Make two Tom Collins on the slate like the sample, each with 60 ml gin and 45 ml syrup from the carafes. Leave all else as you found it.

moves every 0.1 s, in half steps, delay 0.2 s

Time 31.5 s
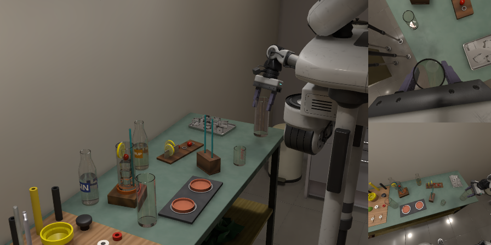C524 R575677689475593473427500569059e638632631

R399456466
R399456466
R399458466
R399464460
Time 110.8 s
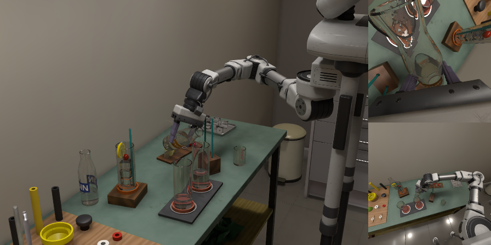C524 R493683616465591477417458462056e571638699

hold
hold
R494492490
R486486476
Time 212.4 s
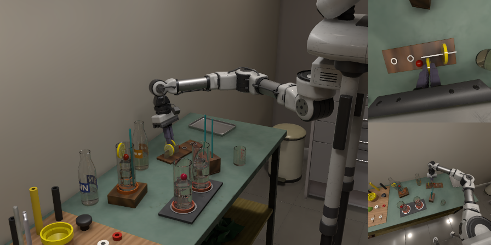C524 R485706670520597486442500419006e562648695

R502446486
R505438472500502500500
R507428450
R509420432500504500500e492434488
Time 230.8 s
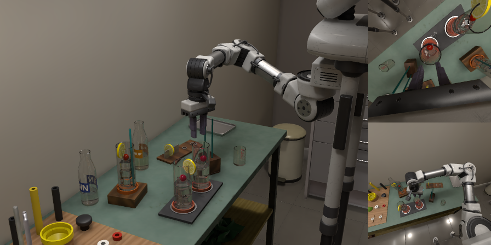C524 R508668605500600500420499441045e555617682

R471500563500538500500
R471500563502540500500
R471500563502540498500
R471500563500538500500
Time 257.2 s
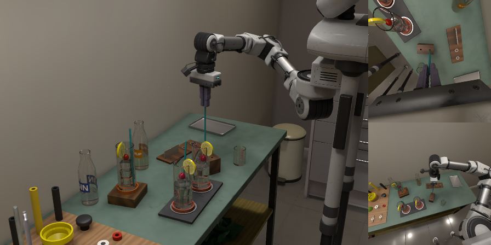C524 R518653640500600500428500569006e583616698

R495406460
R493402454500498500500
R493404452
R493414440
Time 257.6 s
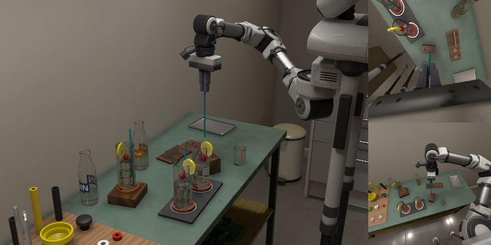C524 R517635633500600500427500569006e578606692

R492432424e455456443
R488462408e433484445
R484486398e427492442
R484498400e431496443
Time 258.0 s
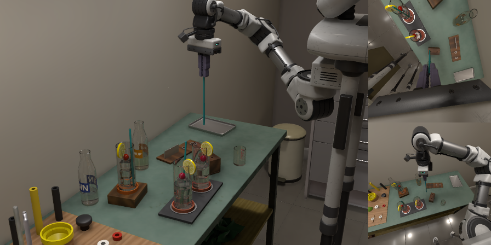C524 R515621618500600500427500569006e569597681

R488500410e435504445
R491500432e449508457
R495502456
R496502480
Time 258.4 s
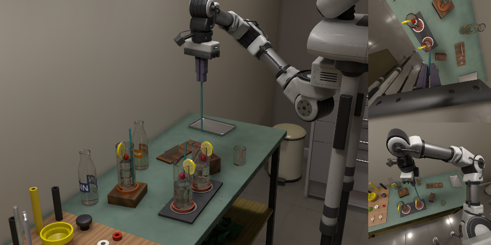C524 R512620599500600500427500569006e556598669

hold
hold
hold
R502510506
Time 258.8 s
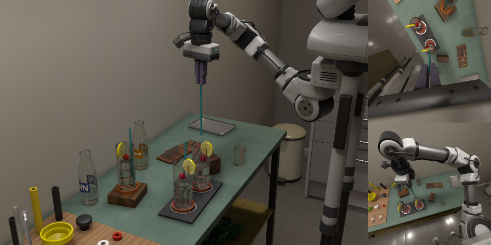C524 R512621597500600500427500569006e554597668

R504524510
R506538518
R506546520498500500500
R506548520
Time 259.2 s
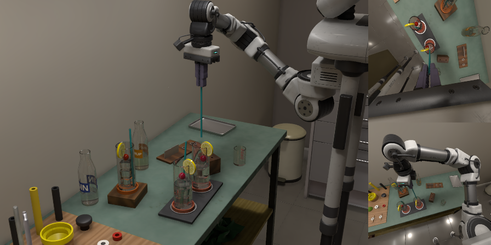C524 R512625599499600500427500569006e555599671

R506546518
R506546514
R506546510
R502544504
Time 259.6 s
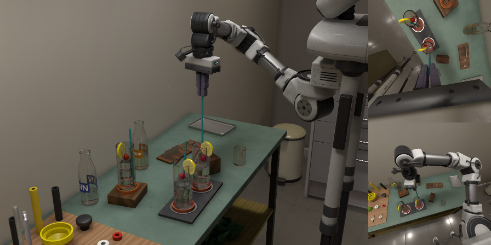C524 R513635602499600499427500569006e557605677

R500544502
R500544500
R500544500
R500544500
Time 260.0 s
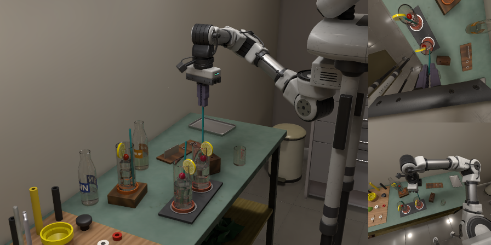C524 R514644603500600499427500568006e556609679

R500544500
R500546500
R500546500
R500546500
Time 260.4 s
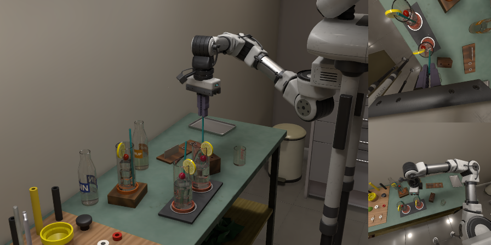C524 R514653603499600499427500568006e556613681

R500544500
R500540500
R500532500500500502510
R500518500
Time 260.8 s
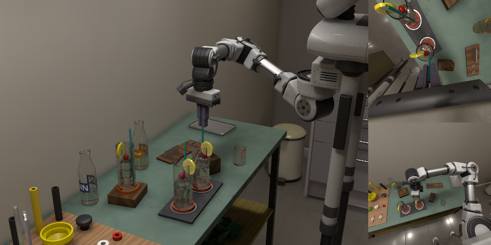C524 R514662603500600499427500568006e555616682

hold
hold
hold
hold
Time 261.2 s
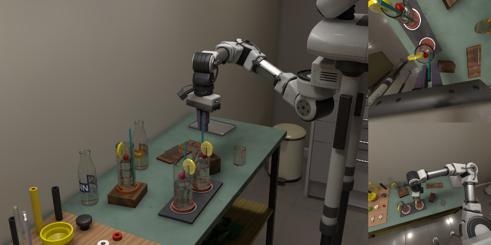C524 R514664603499600499427500568016e555617683

hold
hold
hold
hold
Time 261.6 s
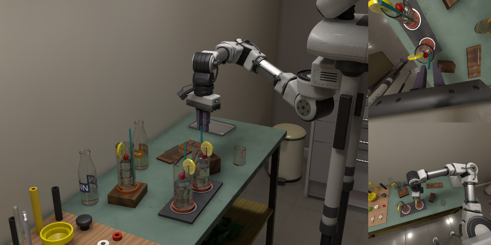C524 R514664603499600499427500568016e555617683

hold
hold
R500488500
R500474500
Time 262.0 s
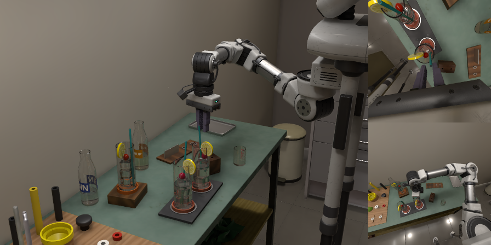C524 R514664603499600499427500568016e555617683

R502454500
R508440502500500500524
R526434505
R550440509
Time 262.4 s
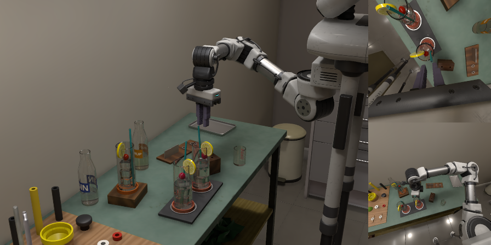C524 R514656603499600499427500568016e556613682

R574452512e536484519
R588462514
R588468514
R580472514
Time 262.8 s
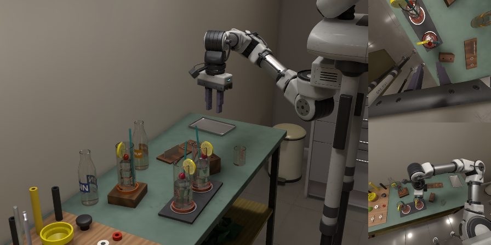C524 R528645605498600499427499568040e564610686

R558480509
R538488507
R518494502
hold
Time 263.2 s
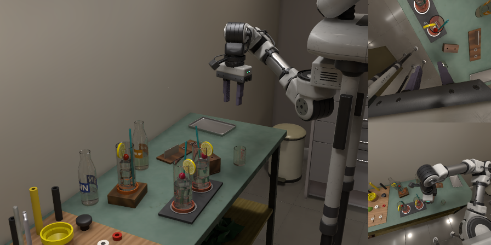C524 R540641607498600499427499568040e570608689

R500500500
hold
hold
hold
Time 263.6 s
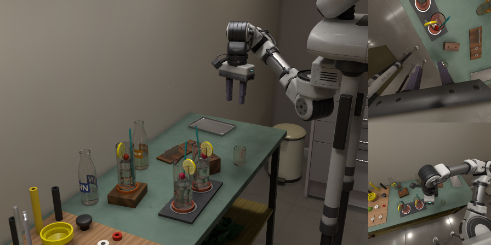C524 R541640607499600499427500568040e571608689

hold
hold
hold
hold
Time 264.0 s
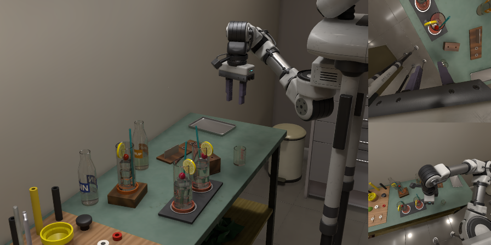C524 R541640607499600499427500568040e571608689

hold
hold
hold
hold
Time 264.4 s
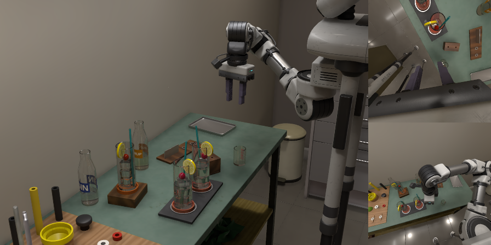C524 R541640607499600499427500568040e571608689

hold
hold
hold
hold
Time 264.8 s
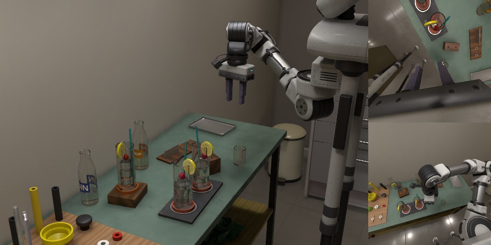C524 R541640607499600499427500568040e571608689

done
